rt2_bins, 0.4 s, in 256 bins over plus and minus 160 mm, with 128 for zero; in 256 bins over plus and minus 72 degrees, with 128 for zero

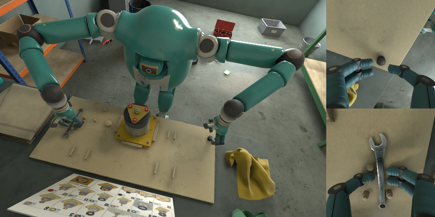R 460 -299 11, 0 -1 -100, 1 -100 1, 22, tips 0 -20 130, 12 19 131, -12 19 131. L 345 373 54, -1 1 -100, -93 -36 1, 28, tips 0 23 129, 12 -23 131, -12 -22 130. Base. Camera 774 139 766, -59 -4 -81, -23 97 12

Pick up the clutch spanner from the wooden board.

0 128 128 127 128 128 128 230 128 133 128 128 124 128 128 124 128 128 128 128 128 128 128 196 128 128 128 128 128 128 128 128 128 128 128 128
